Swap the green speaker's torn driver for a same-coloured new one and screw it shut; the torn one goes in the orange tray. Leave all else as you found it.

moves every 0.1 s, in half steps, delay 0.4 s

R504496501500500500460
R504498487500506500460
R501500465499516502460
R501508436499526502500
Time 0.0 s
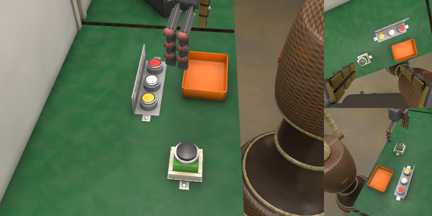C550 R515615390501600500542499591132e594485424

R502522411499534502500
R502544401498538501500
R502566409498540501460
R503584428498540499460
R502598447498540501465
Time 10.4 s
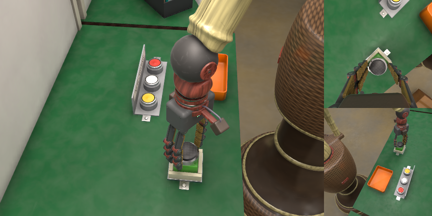C550 R514667359500600500581500559067e568515397

R502496501500500500500
hold
hold
R502496501500500500481
hold
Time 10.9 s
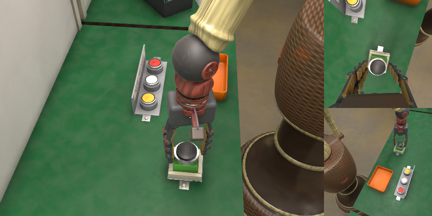C550 R514667360500600500599500512067e568514397

hold
hold
hold
hold
hold
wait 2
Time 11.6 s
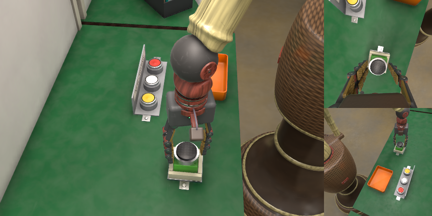C550 R514667359500600500599500512065e568515397

hold
R503498503499476502500
R503498503499432502500
R502498501499398502500
R502498501502388501500
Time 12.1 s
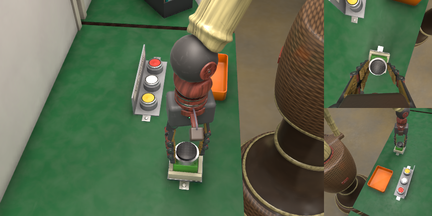C550 R514667359501600500599499512057e568515397

R502498501501386502500
R504496501499386502500
R502498501499386502500
R502498501500386500500
R502498501500384500500
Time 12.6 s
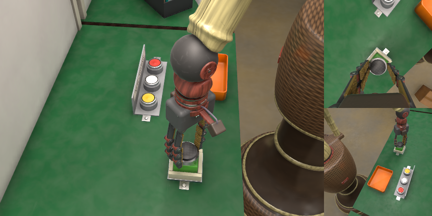C550 R514667359501600500575499566057e568515397

R504496501499384502500
R504496501499386502500
R504498501499386502500
R502498501500386500500
R502498501500386500500
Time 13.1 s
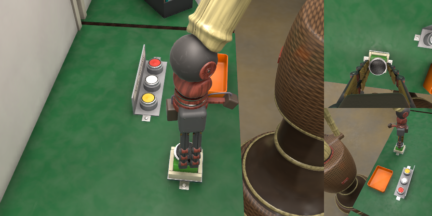C550 R514667360501600500482500598057e568515397

R504498501499386502500
R504496501499384502500
R504498501499384502500
R502498501500386500500
R502498501499386502500
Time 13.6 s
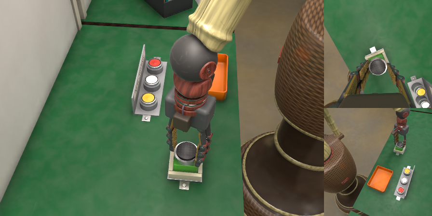C550 R513666359501600500411501546057e568515397

R504496501499386502500
R504496501499386502500
R502498501501386502500
R501498502499384502500
R501498502499384502500
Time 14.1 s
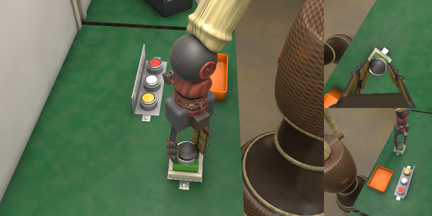C550 R514666359501600500420501440057e568515397

R501498502499410502500
R502498501499454502500
hold
hold
R502498501499500502500
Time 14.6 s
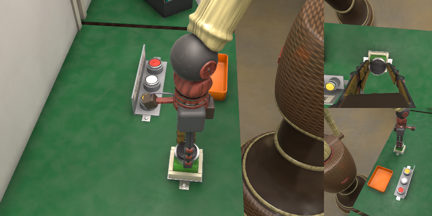C550 R514666359500600500510500401057e568515397

hold
hold
R502498501499502502510
hold
hold
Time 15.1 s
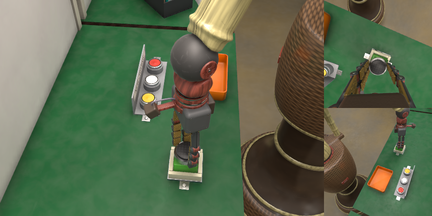C550 R514666359500600500531500405057e568515397

hold
hold
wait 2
R503494503
R503496503500524500500
R502496501498568499500
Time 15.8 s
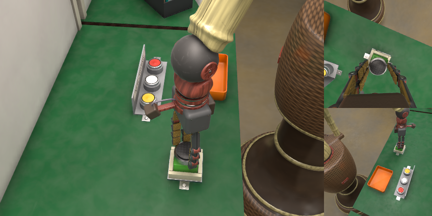C550 R514667359500600500530500405066e568515397

R502496501498602499500
R502496501500614500500
R504496501500614500500
R502496501500614500500
R502496501498614499500
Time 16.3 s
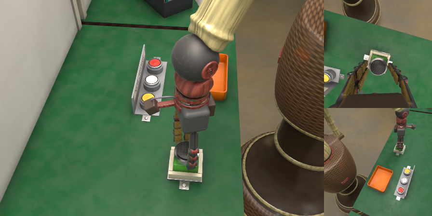C550 R514666360500600500519500402067e568515397

R502496501498614499500
R504496501500614500500
R504496501500614500500
R502498501500614500500
R501498502498616499500
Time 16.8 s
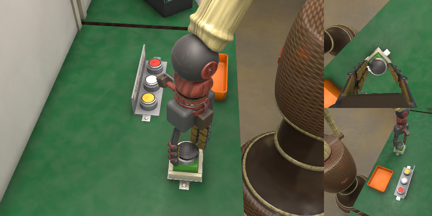C550 R514666359500600500421500439067e569515397

R501496502498616499500
R502496501500614500500
R504496501500614500500
R504496501500614500500
R502496501498614499500
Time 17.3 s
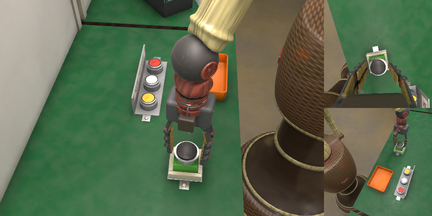C550 R514667359500600500407500536067e568515397

R502496501498614499500
R502498501500614500500
R504496501500614500500
R504496501500614500500
R502496501498616499500
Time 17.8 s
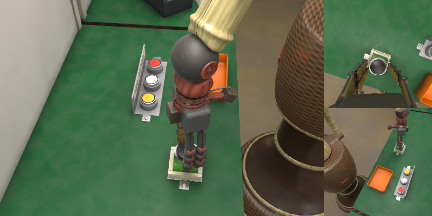C550 R514666359500600500482500598067e569515397

R502496501498616499500
R502496501500614500500
R504496501500590500500
R504496501499546502500
hold
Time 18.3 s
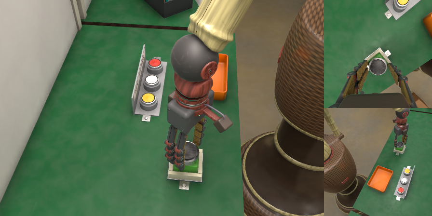C550 R514666360500600500567500574067e569515397

R502496501500500500500
hold
hold
R502496501500500500481
hold
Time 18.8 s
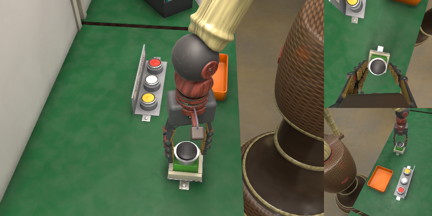C550 R514666360500600500599500511067e569515397

hold
hold
hold
hold
hold
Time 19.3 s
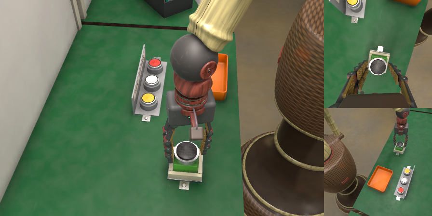C550 R514666359500600500599499511065e569515397

hold
R504498501499476502500
R504498501499432502500
R502498501499398502500
R501498502500386500500
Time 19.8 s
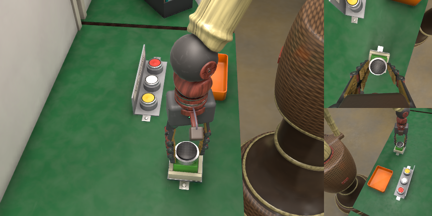C550 R514666359501600500599499511057e569515397

R501498502500386500500
R501498502499386502500
R502498501499386502500
R502498501499386502500
R502498501499386502500
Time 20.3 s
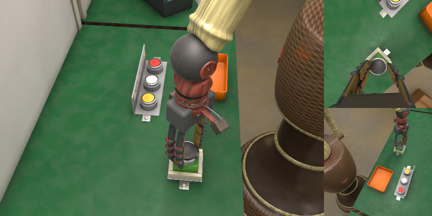C550 R514666359501600500567499574057e569515397

R502498501499384502500
R502498501499384502500
R502498501499386502500
R502498501499386502500
R502498501499386502500
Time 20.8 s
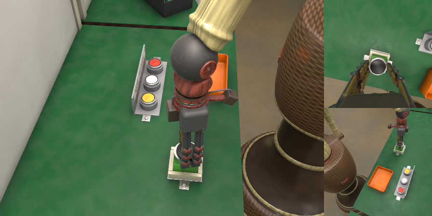C550 R514666360501600500473500596057e569515397

R502498501499386502500
R502498501499386502500
R502498501499384502500
R502498501499384502500
R504498501499386502500
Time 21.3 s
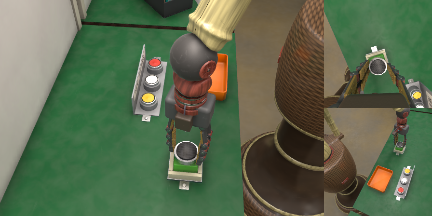C550 R514666360501600500404501527057e569515397

R504498501499386502500
R504498501499386502500
R504498501499386502500
R504498501499384502500
R504498501499384502500
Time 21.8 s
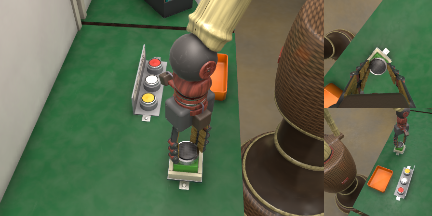C550 R514666360501600501427501432057e569515397

R504498501499410502500
R504498501499454502500
hold
hold
R504498501498500499510
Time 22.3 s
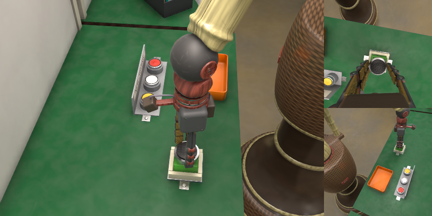C550 R513666359500600501519501402057e569515397

hold
hold
hold
hold
hold
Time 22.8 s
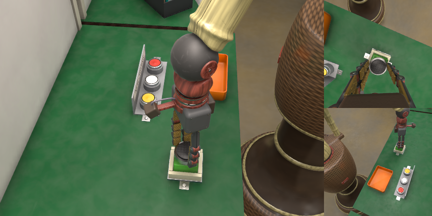C550 R514666360501600500531500405057e569515397

hold
hold
R499494502499508502500
R501496502499546502500
R502496501500588500500
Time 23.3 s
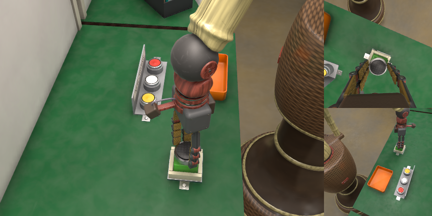C550 R514666359501600500531500405064e569515397

R502496501498610499500
R502496501498614499500
R504496501500614500500
R502496501500614500500
R502496501500614500500
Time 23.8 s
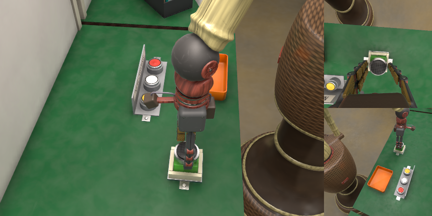C550 R514666360500600500490500401067e569515398

R502498501498616499500
R502496501498616499500
R502496501500614500500
R504496501500614500500
R504498501500614500500
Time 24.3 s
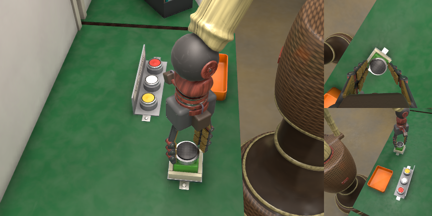C550 R514666360500600500410500456067e569515398

R502496501498614499500
R502496501498614499500
R501496502500614500500
R503498503500614500500
R502496501498614499500
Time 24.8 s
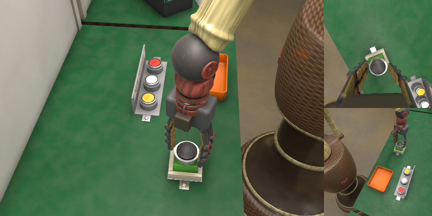C550 R514666359500600500416500554067e569515397

R504496501498614499500
R504496501500616500500
R504498501500616500500
R502496501498614499500
R502496501498614499500
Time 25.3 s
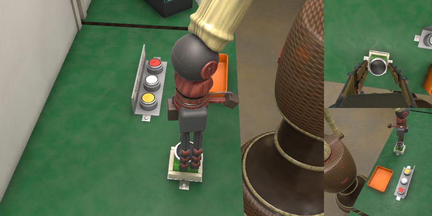C550 R513666360500600500502500600067e569515398

R502496501500614500500
R504498501500606500500
R504496501500568500500
R504496501500528500500
R502496501
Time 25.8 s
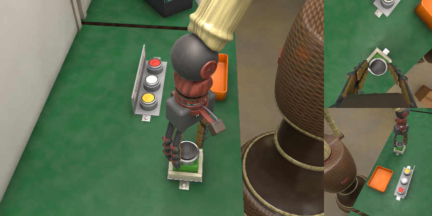C550 R514666360500600500587500550067e569515398

hold
R502496501499500502481
hold
hold
hold
hold
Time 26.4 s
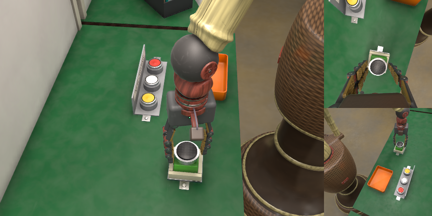C550 R514666360500600500599500511067e569515397

hold
hold
hold
hold
hold
